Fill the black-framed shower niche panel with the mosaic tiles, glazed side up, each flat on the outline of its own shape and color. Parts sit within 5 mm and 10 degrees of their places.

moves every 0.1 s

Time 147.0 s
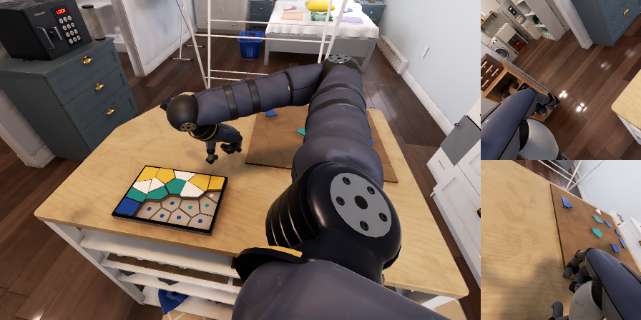C544 R490611369500600499569501573023t516520606i516574607m506544574r490540566l479539560e552554356 L377566299499600500587501450096t515512623i521394624m504394625r487393622l472396602e389548212 E439544

R545499545501498499500
R548499543501498499500
R551499540501498500500
R553499537501498500500e539519470
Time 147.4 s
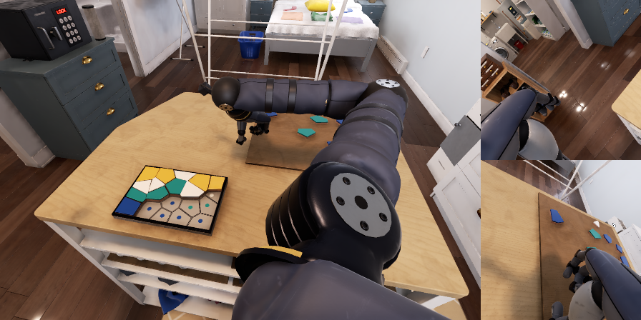C544 R511610387500600499566501575023t516520606i516574608m506544574r490540566l479539560e571561344 L377566299499600500587501450096t515512623i521394624m504394625r487393622l472396602e389548212 E439544

R555499534501498500500
R557500530501498500500
R558500527501498500500
R560499524501498500500e523510471
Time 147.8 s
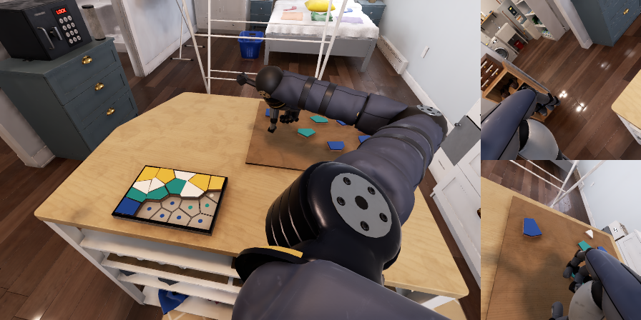C544 R536610400500600499564501577023t516520606i516574608m506544574r490540566l479539560e584567331 L377566299499600500587501450096t515512623i521394624m504394625r487393622l472396602e389548212 E439544

R561499521501498500500e520510472
R562499517501498500500e518507473
R563500513501498499500e516506474
R563500509501498499500
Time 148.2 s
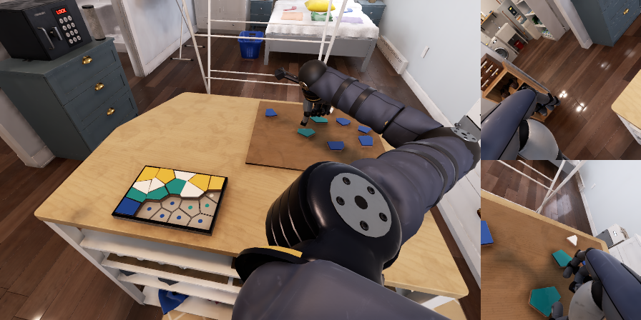C544 R563609407500600499562501579023t516520606i516574608m506544574r490540566l479539560e592571320 L377566299499600500587501450096t515512623i521394624m504394625r487393622l472396602e389548212 E439544

R563500506501498500500
R564500503501498500500
R564500501501498500500
R561501498501498500500e507502483
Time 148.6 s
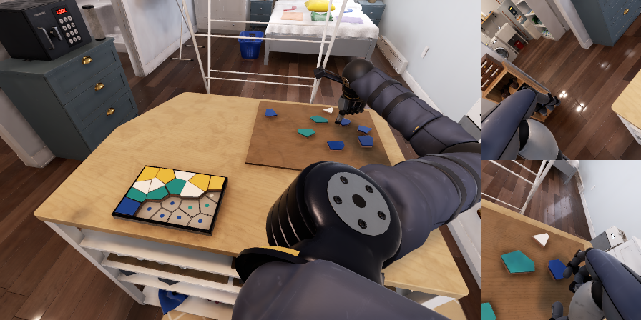C544 R590609408500600500559500581023t516520606i516574608m506544574r490540566l479539560e596571310 L377566299499600500587501450096t515512623i521394624m504394625r487393622l472396602e389548212 E439544

R556502496e505503486
R546503496501499499500
R535504496500499499500
R521504497
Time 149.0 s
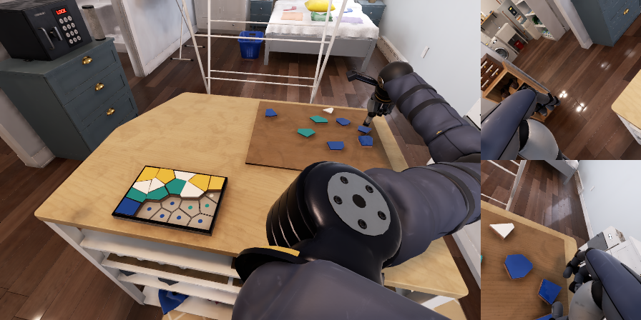C544 R611610406500600500557500582023t516520606i516574608m506544574r490540566l479539560e598572305 L377566299499600500587501450096t515512623i521394624m504394625r487393622l472396602e389549212 E439544

R511504498
R504503499501500500500
hold
hold
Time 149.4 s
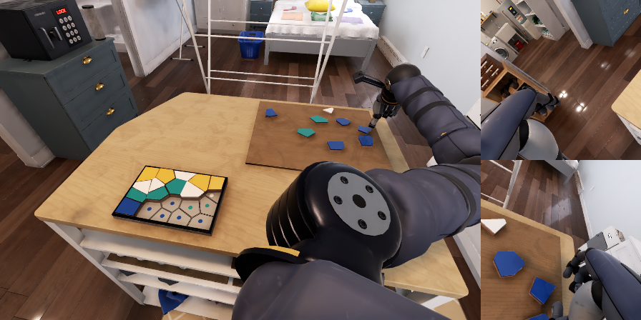C544 R614611405500600500557500582023t516520606i516574608m506544574r490540566l479539560e598573305 L377567299499600500587501450096t515512623i521394624m504394625r487393622l472396602e389549212 E439544

hold
R493512507
R488522512
R491524509
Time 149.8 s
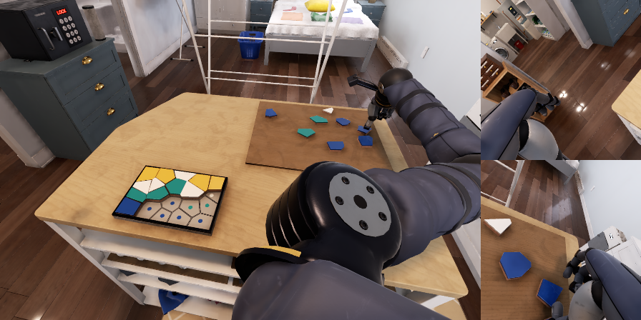C544 R611615408500600500557500582023t516520606i516574608m506544574r490540566l479539560e597574307 L377566299499600500587501450096t515512623i521394624m504394625r487393622l472396602e389549212 E439544

R497521503
R500516500500500500500
R500511499
R500506500
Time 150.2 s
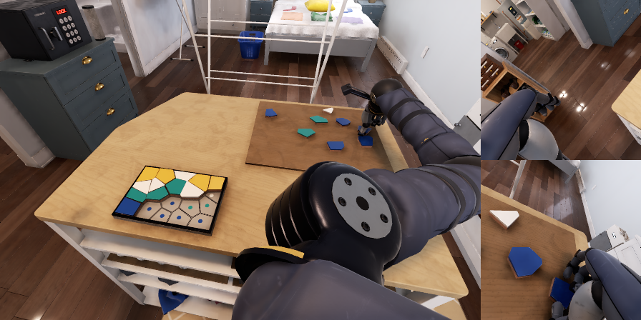C544 R610622409500600500557500582023t516520606i516574608m506544574r490540566l479539560e596576308 L377566299499600500587501450096t515512623i521394624m504394625r487393622l472396602e389549212 E439544

hold
hold
Rt501503500i500496500
Rt502510500i501495500
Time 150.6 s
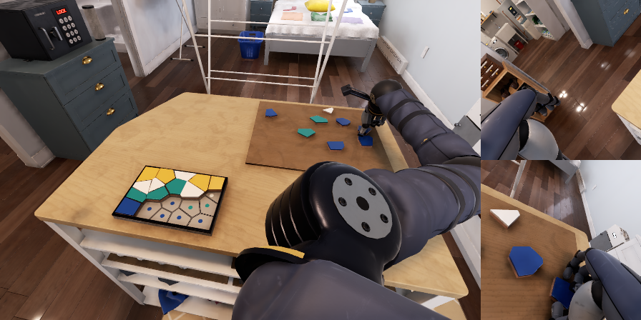C544 R610622409500600500557500582022t516521606i517572608m506544574r490540566l479539560e596576308 L377566299499600500587501450096t515512623i521394624m504394625r487393622l472396602e389549212 E439544

Ri501495500
Rt500503500i500495500
Rt499496499i500498499
Rt499499499i500496498m500500498r500500498l500500498
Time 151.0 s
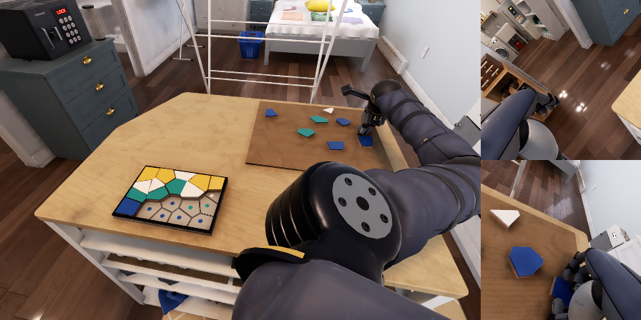C544 R611622409500600500557500582017t517524606i517569607m506544574r490540566l479539560e596576308 L377567299499600500587501450096t515512623i521394624m504394625r487393622l472396602e389549212 E439544

Rt500504498i501494497m500500497r500500497
Rt501506498m500500497l501500497
Rt501507498i501493498m500500497r500500497
Rm500500497r500500497l501501497
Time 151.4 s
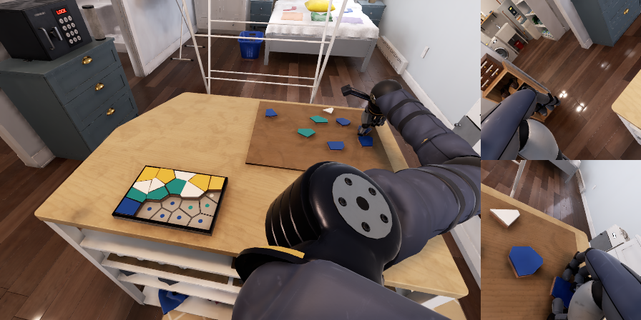C544 R611622409500600500557500582016t517524606i517569607m506544570r490540562l479539557e596576308 L377566299499600500587501450096t515512623i521394624m504394625r487393622l472396602e389549212 E439544

Ri501492498m500500497r500500497
Rt500507498m500500497r500500497l500500498
Rm500500497r500500497l500500498
R500501500
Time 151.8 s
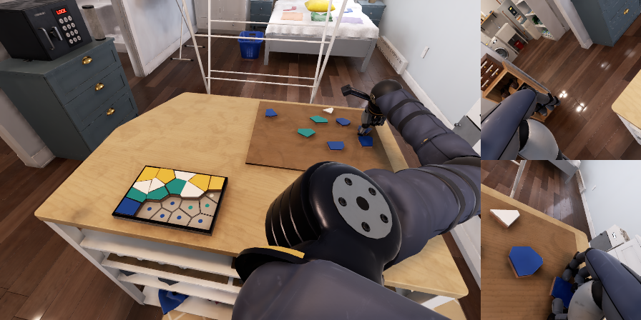C544 R611622409500600500557500582016t517524606i517569608m506544566r491540559l479540554e596576308 L377566299499600500587501450096t515512623i521394624m504394625r487393622l472396602e389549212 E439544

R500495500m500500497r499501498l500501498
R499488500500499500500
R494484497500497500500
R489484493500493500500m500501498r500501499l500501499
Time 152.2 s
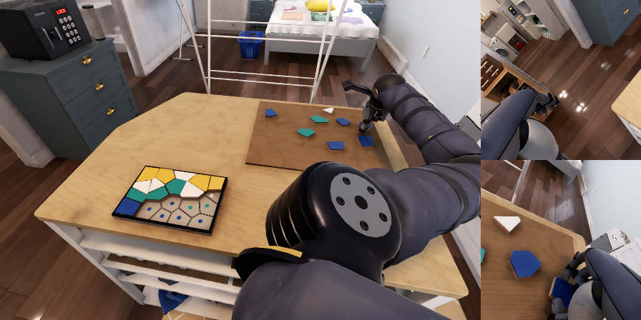C544 R609617408500600500554500584016t517524607i517568608m506544564r490541557l479541552e597575307 L377566299499600500587501450096t515512623i521394624m504394625r487393622l472396602e389548212 E439544

R479487488500487500500e505501486
R469490483500480500500e506503481
R458494476500474500500r500502499
R450497471500469500500
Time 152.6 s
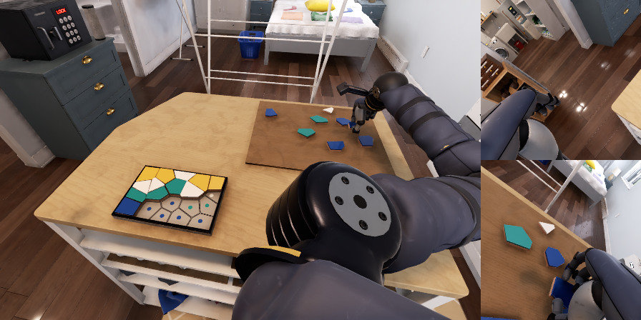C544 R594613400501600500525499597017t517524607i517568608m506545562r490543556l478542551e599575298 L377566299499600500587501450096t515512623i521394624m504394625r487393622l472396602e389548212 E439544

R446499469499466501500
R447500470499466501500
R454501475500470501500e508474486
R462502479500476501500e510448491
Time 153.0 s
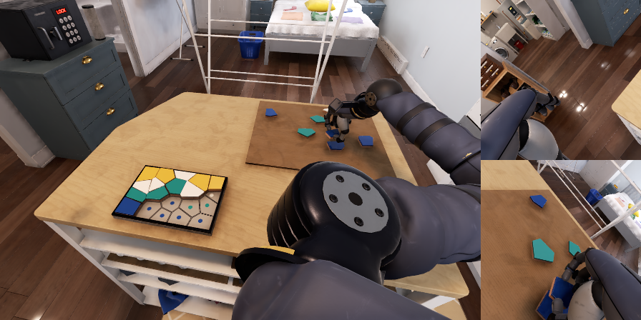C544 R573612389501600501479500598017t517524607i517568608m506545562r490543556l478542551e602572289 L377566299499600500587501450096t515512623i521394624m504394625r487393622l472396602e389548212 E439544

R465502479499478501500e507444496
R459502476499474501500e503463499
R451502473499469501500
R447501471500467501500
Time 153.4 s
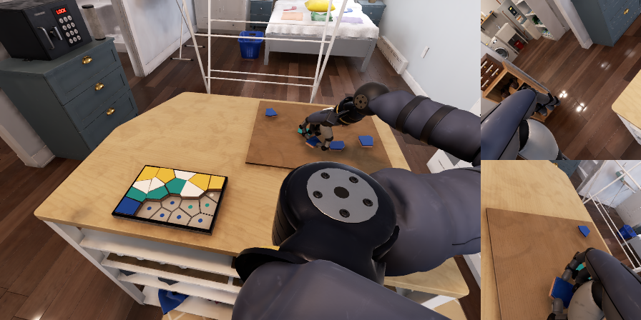C544 R554612378501600500442500581017t517524607i517568608m506545562r490543556l478542551e604556289 L377566299499600500587501450096t515512623i521394624m504394625r487393622l472396602e389548212 E439544

R446501470500466501500
R445501469499466501500
R445501470499465501500
R445502470499465501500e494509527
